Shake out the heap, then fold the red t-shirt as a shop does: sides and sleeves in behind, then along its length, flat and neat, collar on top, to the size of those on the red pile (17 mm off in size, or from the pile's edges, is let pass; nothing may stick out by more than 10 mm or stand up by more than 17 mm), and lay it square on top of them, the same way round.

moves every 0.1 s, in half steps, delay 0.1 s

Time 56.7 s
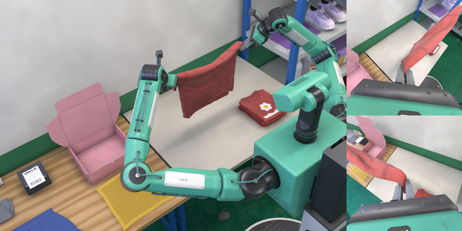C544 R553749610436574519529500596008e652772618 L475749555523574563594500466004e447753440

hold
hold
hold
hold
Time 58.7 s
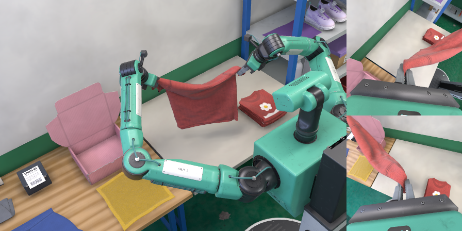C544 R548762580445579527544500590008e641761617 L456762571532579552585500448004e446756458

R483520444497508498500 L483518527496510502500
R482520446500508497500e453472487 L482520529496510502500
R480520445500506497500e464456482 L482520529498510503500
R476518444497506498500e456462479 L489518526498508503500
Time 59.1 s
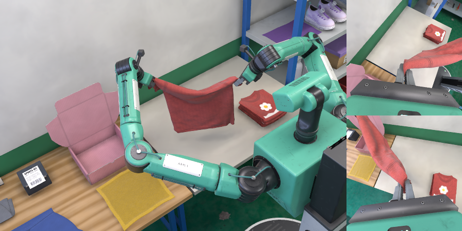C544 R543766568449581530550500587008e631754614 L452766578535581547581500441004e447757466

R472518446497508498500e442476479 L496518524498508503500
R468520448497508498500 L499520526497510505500
R465520449498508499500 L497520525497510505500
R465520449498508499500 L499518526498510503500
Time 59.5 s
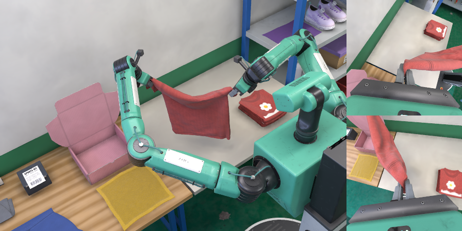C544 R537771556452582531555500584008e619746609 L450771584536583543576500436004e449758474

R466520447498508496500 L500518524498510503500
R468520448498506496500e450466463 L497518525498510503500
R468520448498506499500e458458459 L498520523498510503500
R463518452498508499500e450476460 L505518521498508503500
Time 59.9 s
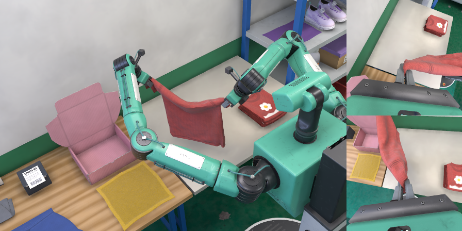C544 R528776545457584533559499580008e605741602 L448776589537585538571500430004e451758483

R458520456497508498500 L509518518498508503500
R454520458497508498500 L510518517497510505500
R454520458498508499500 L511520515497510505500
R454518458498508499500 L513518516498510503500
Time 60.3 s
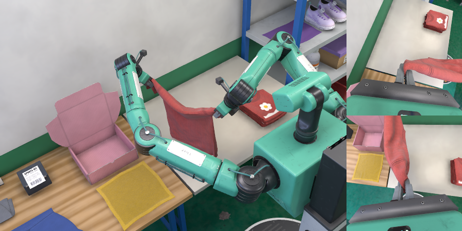C544 R519781535460585534565500576008e593738592 L449780594538586533566500425004e454760489

R454518458497506498500 L513518516498510503500
R454520458497506498500 L513518516498510503500
R457518460497508500500 L511518515498508503500
R475510473 L509510508499506502500e512498521
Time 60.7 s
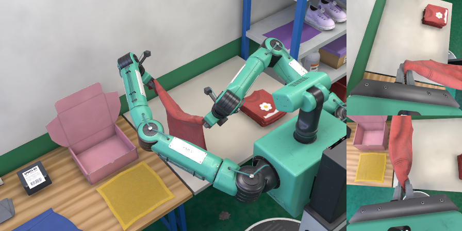C544 R506786525465587535569499572008e578739580 L451786598538588528559500419004e457761496

hold
hold
R504498501
hold
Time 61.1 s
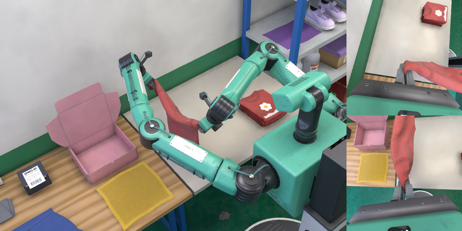C544 R504787523464587535571500571008e577739579 L452787599539588527558500418004e457760497

hold
R501498498
R500498500
hold
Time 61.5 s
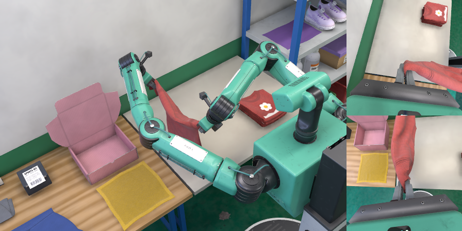C544 R504787523464587535570500571008e577739579 L452787599539588527558500418004e457760497

hold
hold
hold
hold
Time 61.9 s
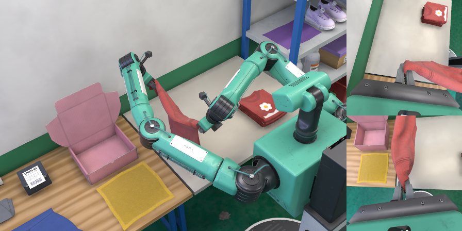C544 R504787523464587535570500571008e577739579 L452787599539588527558500418004e457760497

E500503
E500521
E500548
E500571
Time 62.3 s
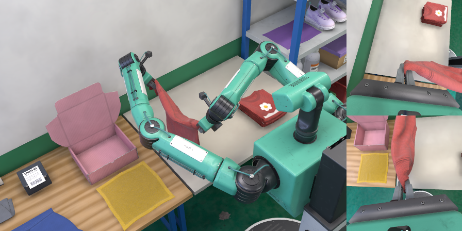C544 R504787523464587535570500571008e577739579 L452787599539588527558500418004e457760497

E500575
E500556
hold
hold
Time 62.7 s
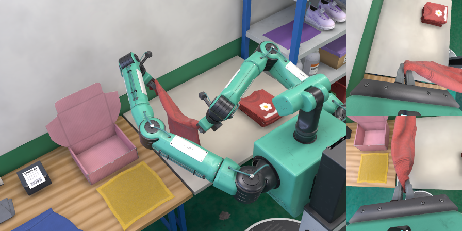C544 R504787523464587535570500571008e577739579 L452787599539588527558500418004e457760497

hold
hold
hold
hold
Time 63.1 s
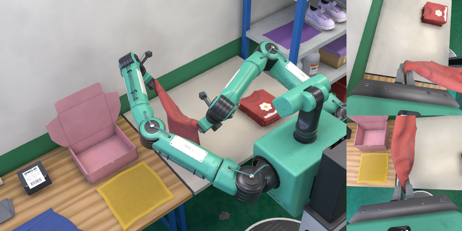C544 R504787523464587535570500571008e577739579 L452787599539588527558500418004e457760497

hold
R510518507498502499500 L510520507500498500500
R517540514 L517542514
R519552518500504497500 L519552518501496498500
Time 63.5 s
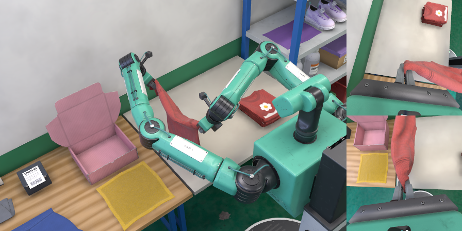C544 R504788524465587535571500571008e577740580 L452788599538588528558500419004e457761497

R521550519500504497500 L521550519
R526548518498504499500 L523546519501496498500
R534546521498502499500 L534544521
R537544523498502499500 L538544522503498500500e504518512
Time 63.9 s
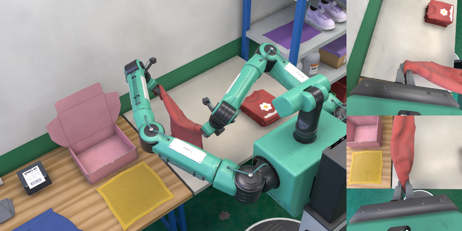C544 R508800528467588535573500569008e579745585 L456800604539588529560500420004e457768498

R537546523497504498500 L537546523503498500500
R536546522 L536544522501496498500
R534546524498502499500 L537546523501496498500
R537546523498502499500 L536546522
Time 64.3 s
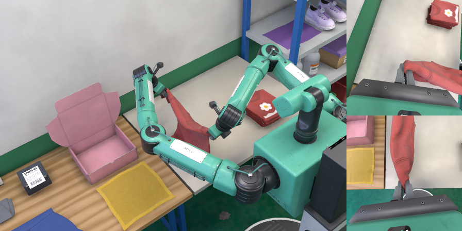C544 R517811534469589534574500567008e584752593 L465811609539587531562500422004e457773501

R537546523498504499500 L536544522501498498500
R537546523500504497500 L537546523501496498500
R536546522500502497500 L537544523
R539544525498502499500 L539542525503498500500e515522527
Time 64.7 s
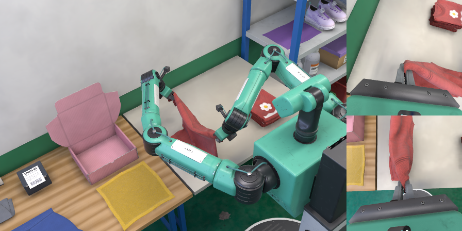C544 R523821538471589534575500566008e587756597 L471821614539586532564500423004e459778503

R544540528498504499500 L542540527503496500500e517520529
R545538529497504498500 L544540528501496498500e521520529
R544540528497504498500 L544540528501496498500
R541538529498504499500 L543538530
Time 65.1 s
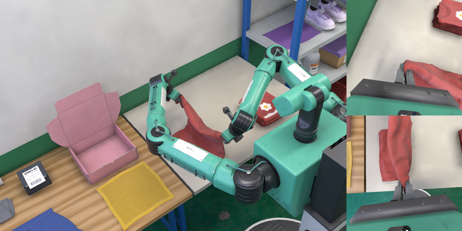C544 R532830544473590533577500564008e594761603 L480830620539585534565500424004e462782508

R544538528 L541538529503496500500
R544540528498502499500 L544538528
R542540527497504498500 L543538525501496498500
R543538530 L542536527e530518531
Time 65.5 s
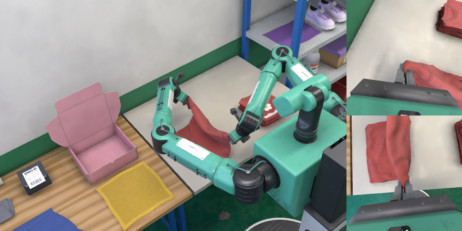C544 R541839551474591532578500563008e602767609 L489839627539585536567500426004e466787513

R544538528500504497500 L542538527501496498500
R542534527500504497500 L541534529
R541530526498504499500 L542530527503498500500
R539528527498504499500 L542526527503496500500
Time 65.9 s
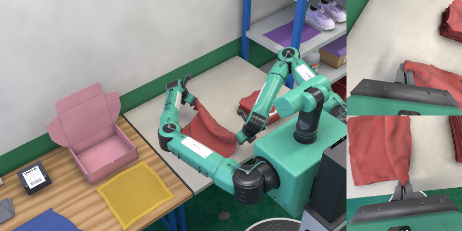C544 R550848557477592532580499560008e612772613 L498848633539584537569500428004e472791519

R542530527 L541526526501496498500
R542530527498502499500 L541528526501496498500
R538526526498504499500 L539526525e543518530
R524514514498502499500 L524516514503498500500e526506518
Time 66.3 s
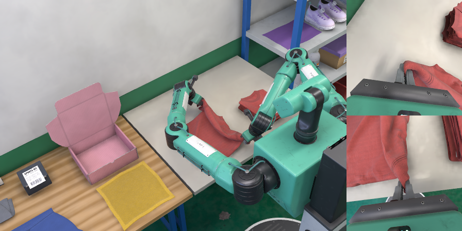C544 R560855564478593531581500558008e626777618 L508855640539583539571500429004e481796526

R508504503 Le510504510
hold
hold
R501498498
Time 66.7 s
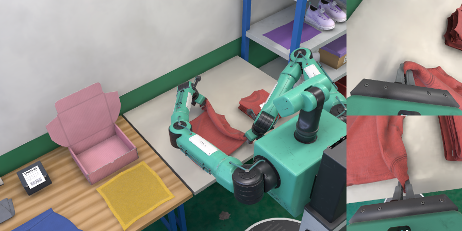C544 R562857565478593530581500558008e628778618 L509857641539583540571500430004e482796527

hold
hold
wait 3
R500498497500500500509 L502498497500500500513
hold
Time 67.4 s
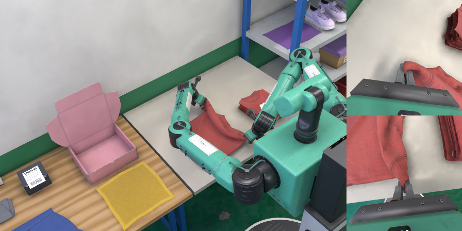C544 R562857565479593530582500558008e628778618 L509856641539583540571500430004e482796527

hold
hold
hold
R501498498
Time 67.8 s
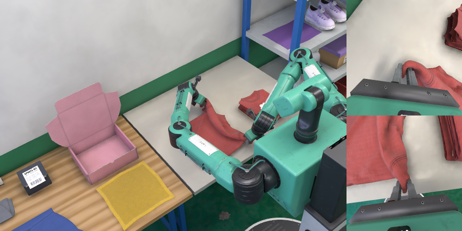C544 R562857565479593530582500558017e628778618 L510857641539583540571500430017e482796527

hold
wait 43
R501498498500500500516 L501496498500500500517
hold
hold
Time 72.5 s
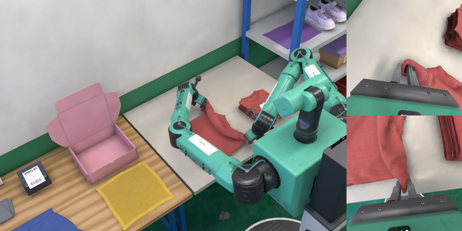C544 R562857565479593530582500558022e628777618 L510856641539583540571500430020e482796527

L500498497
R500500497500500500517 L500498497500500500517
hold
hold
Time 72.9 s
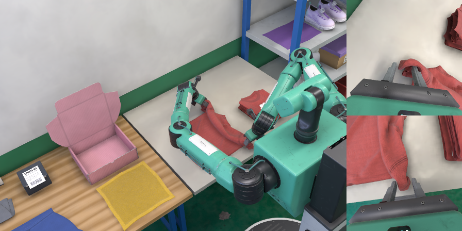C544 R562857565479593530582500558050e628778618 L510856641539583540571500430050e482796527

hold
R501492498 L498492496
R506466492 L489466495
R509440484 L480440494
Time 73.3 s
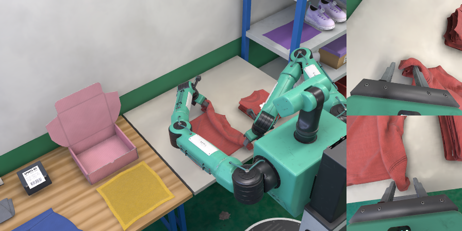C544 R562856565479593530582500558050e628777618 L509856641539583540571500430051e482796527

R511430481 L476426493
R511430481 L474426492
R513430482 L474428492e494464501
R512436486 L475434487500498500500
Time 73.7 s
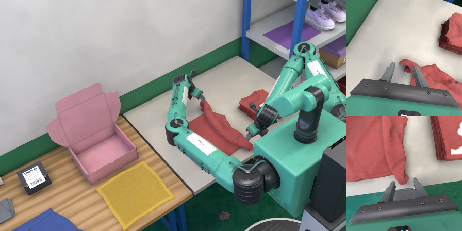C544 R564841562478593530582500558050e630766617 L504840640539583540571500430051e478787525

R512452504497500498500 L466450457493488503500
R511466522495500494500 L459466425488478506500
R512470532495500494500 L456472413488474506500e434452430
R513472531493500495500 L455472410487474505500e445448432
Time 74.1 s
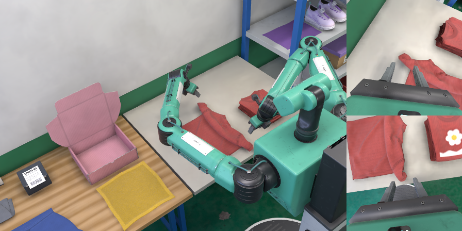C544 R566832563480594528582500558050e636761617 L497831632534586539577499436051e470781517

R513474531492500494500 L457472411485474507500e455452435
R513474531492500494500e551490497 L458472413485474507500e461458437
R513474531493500495500 L457474411487474505500e466460437
R513472531493500495500 L457474411487474505500
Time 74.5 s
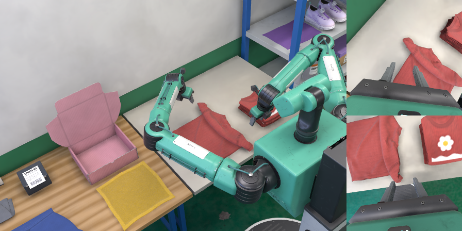C544 R569826570484596522581500558050e648759616 L487826614521591537588498453051e458770501

R513472531492500494500 L457474411485474507500
R512472532493502493500 L457472411485474507500
R513474531495502494500 L457472411485474507500e482468441
R512474532493500495500 L460476411485472507500e485468441
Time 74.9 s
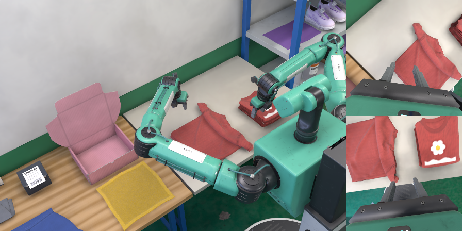C544 R572820578488598517582500558050e658758615 L478820595510595531596499472051e452762486

R511480540493500495500 L475484410486470502500e485478441
R510488546493500495500 L490494410487468498500e487486442
R508494547493500495500 L495500409488466496500e488490443
R508492547496500495500 L497500410488466496500e490492442
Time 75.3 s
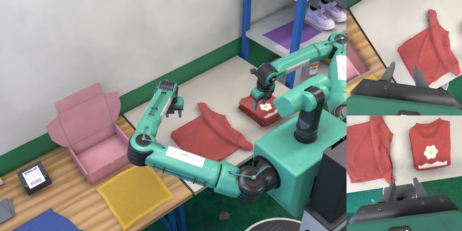C544 R574816586492599511582500558050e665759614 L472817575502597523600499494051e448756472

R508490547496500495500 L496500407488466496500e491494443
R508490547495500497500 L498500408488466496500
R508492547493500495500 L498500408487466498500
R508492547493500495500 L498500408487466498500
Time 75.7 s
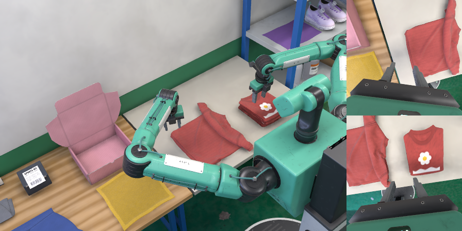C544 R576815599495600506582500558050e669761614 L471817553499599514597497523051e446755454

R507490549495500497500 L497500410488466496500
R508490547495500497500 L496498407488466496500e500504437
R508490547495500494500 L496498407486466495500
R507492542496500495500 L498498418488468496500
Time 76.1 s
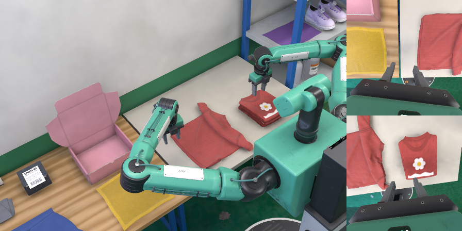C544 R577813609498600502582500558050e671762614 L470817534499600505588499548051e446757439

R503496524 L500500451
R503498507 L501500484497494500500
R502498501500500500500
hold
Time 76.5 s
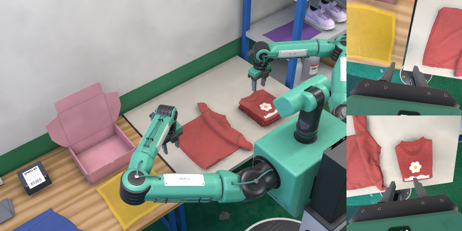C544 R578812614500600500581500558050e671763614 L469817525500600501582500558051e446758434

hold
R502498497
R502498497
R502498497 L500498497
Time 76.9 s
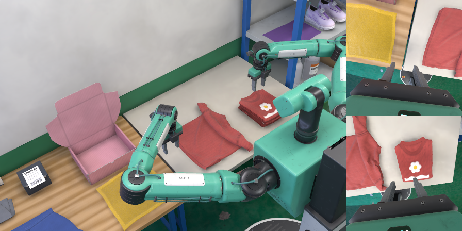C544 R578812614500600500581500558050e670763614 L469817525500600500581500558051e446758435

hold
hold
R501498498
B500505500
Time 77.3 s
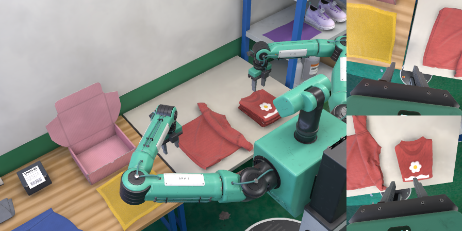C544 R578812614500600500581500558050e671763614 L469817525500600500581500558051e446758434

B500518501
B500533502
B500540502
B500536502
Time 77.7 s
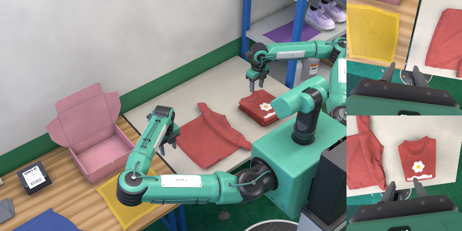C544 R570813609500600500581500558050e660763608 L462817520499600500581501558051e436759427

B500523502
hold
hold
hold
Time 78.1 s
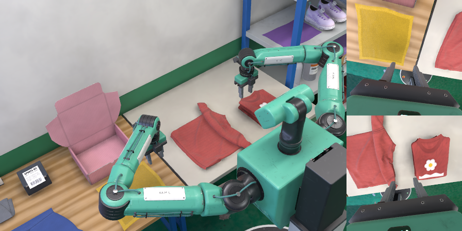C544 R561812603501600500581499559050e655763604 L453818513500600501581500559051e431758423

hold
hold
hold
hold
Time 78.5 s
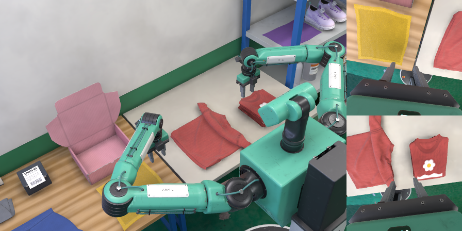C544 R562812603500600500581500559050e655763604 L454817514500600500581500559051e432758423

hold
hold
hold
R457506494502500501500 L524506507
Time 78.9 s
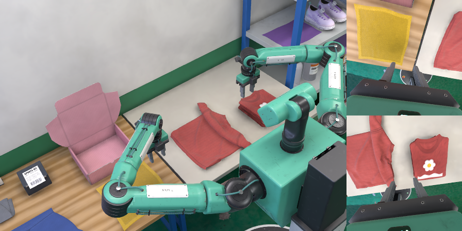C544 R562812604500600500581500559050e655763604 L454817514500600500581500559051e432758423

R414514493 L549514517
R397520493502500501500 L555520522
R399518494503500502500 L557520520
R401516491505500503500e402496504 L559516520e501486550
